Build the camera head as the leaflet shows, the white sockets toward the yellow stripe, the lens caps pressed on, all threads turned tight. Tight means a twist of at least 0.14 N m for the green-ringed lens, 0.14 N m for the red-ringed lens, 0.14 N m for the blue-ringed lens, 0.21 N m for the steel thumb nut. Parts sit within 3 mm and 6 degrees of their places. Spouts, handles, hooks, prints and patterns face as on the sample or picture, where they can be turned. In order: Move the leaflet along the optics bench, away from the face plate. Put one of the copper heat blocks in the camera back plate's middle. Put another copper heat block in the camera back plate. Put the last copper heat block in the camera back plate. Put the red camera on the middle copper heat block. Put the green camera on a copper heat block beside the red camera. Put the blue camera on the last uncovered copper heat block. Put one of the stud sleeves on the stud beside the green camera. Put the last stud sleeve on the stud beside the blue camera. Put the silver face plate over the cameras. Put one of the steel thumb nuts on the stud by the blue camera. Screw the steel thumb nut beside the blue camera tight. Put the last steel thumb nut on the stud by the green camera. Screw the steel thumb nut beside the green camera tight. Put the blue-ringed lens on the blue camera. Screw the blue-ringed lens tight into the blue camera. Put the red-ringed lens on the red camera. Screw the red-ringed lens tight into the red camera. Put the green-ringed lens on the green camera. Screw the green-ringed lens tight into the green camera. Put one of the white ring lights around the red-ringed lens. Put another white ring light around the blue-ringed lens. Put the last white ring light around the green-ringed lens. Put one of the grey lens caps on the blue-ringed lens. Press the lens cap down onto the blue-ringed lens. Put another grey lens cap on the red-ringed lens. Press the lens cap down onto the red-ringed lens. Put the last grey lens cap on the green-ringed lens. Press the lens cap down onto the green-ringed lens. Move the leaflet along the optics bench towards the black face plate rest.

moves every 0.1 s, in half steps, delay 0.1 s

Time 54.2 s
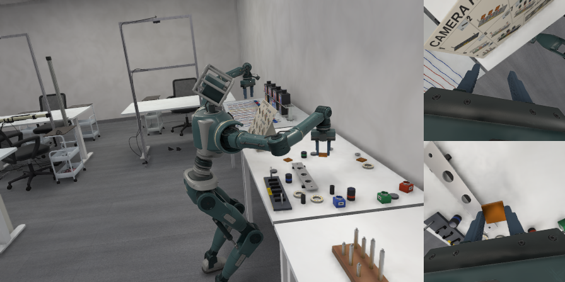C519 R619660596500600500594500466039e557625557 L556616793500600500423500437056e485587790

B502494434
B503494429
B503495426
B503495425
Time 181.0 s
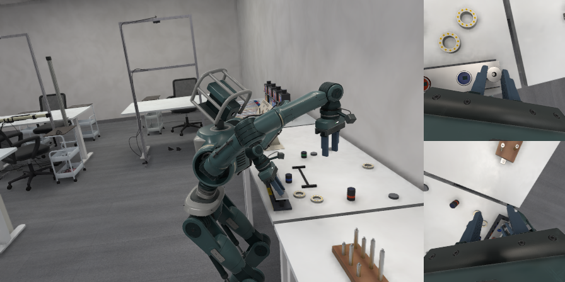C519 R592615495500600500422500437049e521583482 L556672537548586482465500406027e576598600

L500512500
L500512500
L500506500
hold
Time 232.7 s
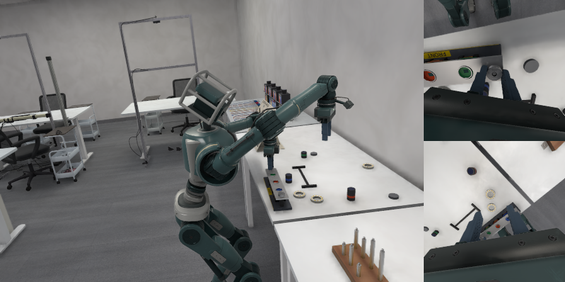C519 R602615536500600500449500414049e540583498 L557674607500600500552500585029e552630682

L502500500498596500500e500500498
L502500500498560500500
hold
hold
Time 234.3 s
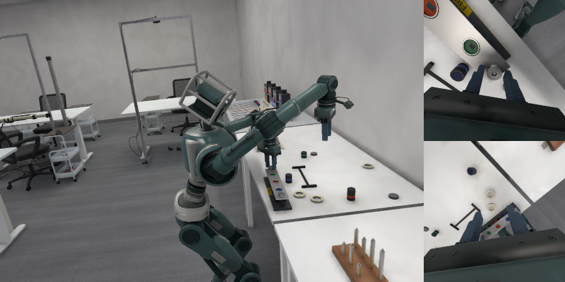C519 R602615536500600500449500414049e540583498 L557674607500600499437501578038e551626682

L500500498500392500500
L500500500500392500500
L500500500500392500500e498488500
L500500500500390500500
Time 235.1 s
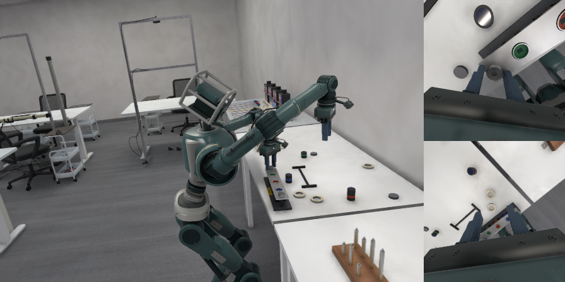C519 R602615536500600500449500414049e540583498 L557674607500600500428500431038e551622682

L500500500502392500500
L500500500502392500500
L500500500500392500500
L500500500500392500500
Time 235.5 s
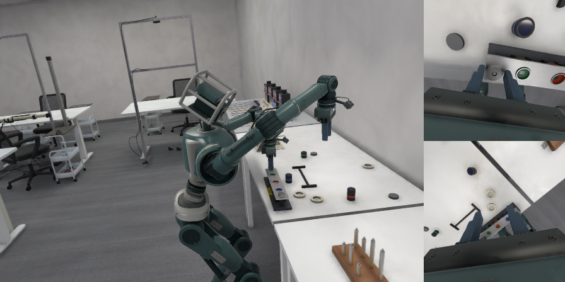C519 R602615535500600500449500414049e540583498 L557674607500600500502500400038e550619682

L500500500502392500500
L500500500502392500500e497480496
L500500500500396500500
L500498500500424500500
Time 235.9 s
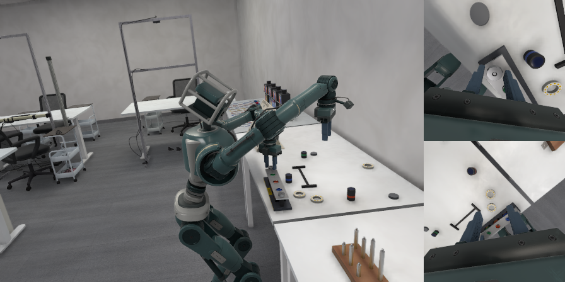C519 R602615535500600500449500414049e540583498 L557674607500600500581500442038e549615682

L500500500500458500484
hold
L500500500500506500500
L500500500500546500500
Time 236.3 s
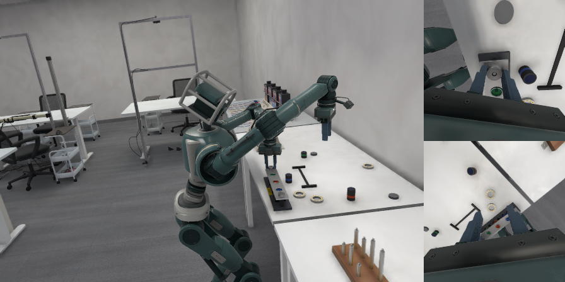C519 R602615535500600500449500414049e540583498 L557674607500600500594500467029e549615682

L500500500500584500500
L500500500500602500500
L500500500500604500500
L500500500498604500500
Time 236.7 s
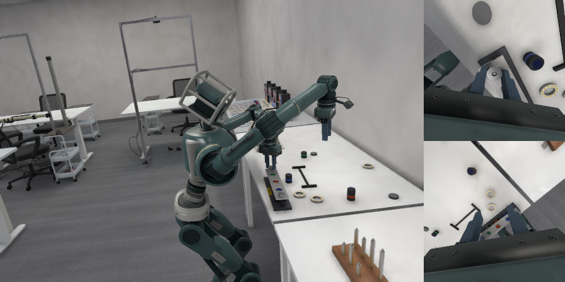C519 R602615536500600500449500414049e540583498 L557674607500600500564500423029e550617682

L500500500498604500500e500508502
L500500500500604500500
L500500500500604500500
L500500500498604500500
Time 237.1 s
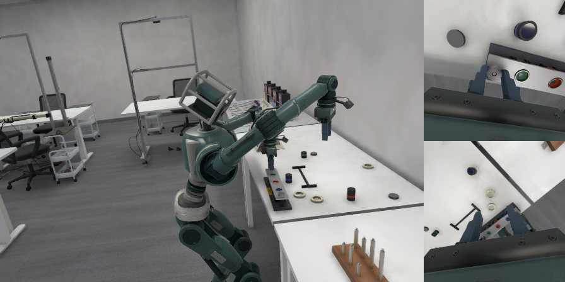C519 R602615536500600500449500414049e540583498 L557674607500600500480500402029e551620682

L500500500498604500500
L500500500498604500500
L500500500498604500500
L500500500498604500500e500502498
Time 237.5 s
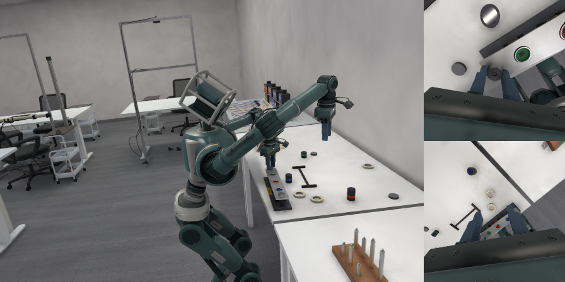C519 R602615536500600500449500414049e540583498 L557674607500600500416500445029e551623682

L500500500498602502500
L500500500498602502500
L500500500500604500500
L500500500500604500500
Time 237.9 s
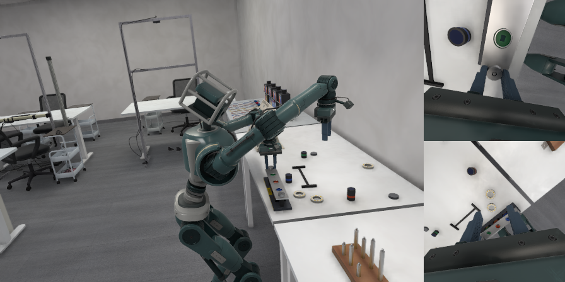C519 R602615535500600500449500414049e540583498 L557674607500600500401500511029e551624682

L500500500500604502500
L500500500498604500500
L500500500498604500500
L500500500500604500500
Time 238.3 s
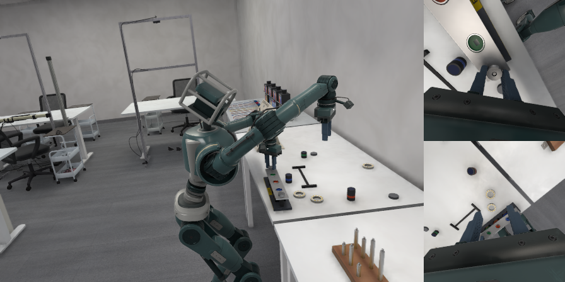C519 R602615535500600500449500414049e540583498 L557675607500600500438500578029e551627682

L500500500500604500500e501502496
L500500500500604500500
L500500500500604500500
L500500500498604500500
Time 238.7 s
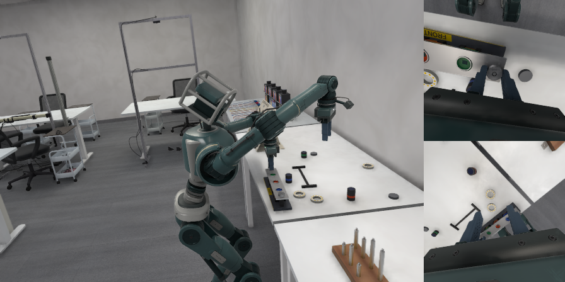C519 R602615535500600500449500414049e540583498 L557675607500600500522500597029e552629682

L500500500498604500500
L500500500500604500500
L500500500500596500500e500498500
L500500500500560500500
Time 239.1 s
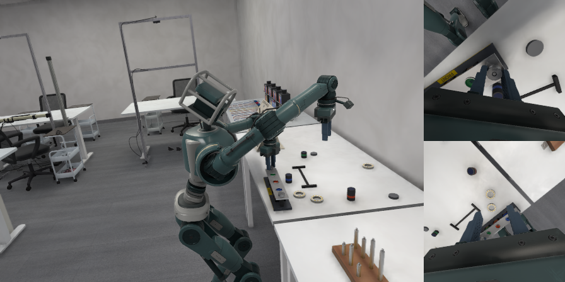C519 R602615535500600500449500414049e540583498 L557675607500600500580500561029e552630682

hold
hold
hold
L500500500500454500510
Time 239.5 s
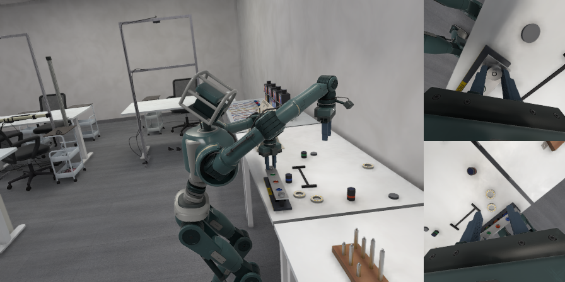C519 R602615536500600500449500414049e540583498 L557675607500600500593500538029e552630682

L500500500500408500500
L500500500500394500500
L500500500500392500500
L500500500500392500500
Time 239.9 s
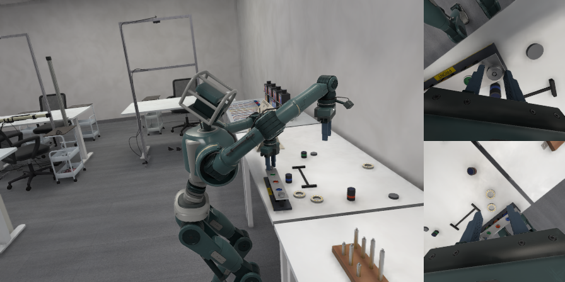C519 R602615536500600500449500414049e540583498 L557675607500600500560500580039e552629682

L500500500500392500500
L500500500500392500500
L500500500500390500500e498488502
L500500500500390500500
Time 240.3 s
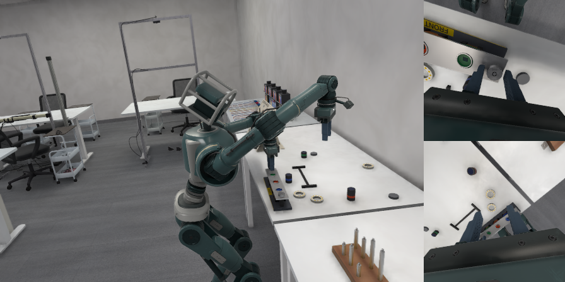C519 R602615536500600500449500414049e540583498 L557675607500600500481500598039e551628682

L500500500500392500500
L500500500500392502500
L500500500500392502500
L500500500502392500500e498482502
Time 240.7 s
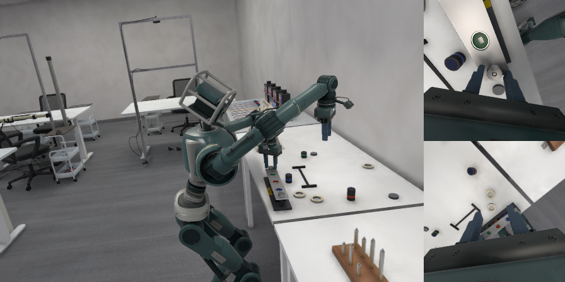C519 R602615536500600500449500414049e540583498 L557675607500600499415500552039e551626682

L498500500502392500500
L498498500502392500500
L500500500500392500500
L502500500500392500500
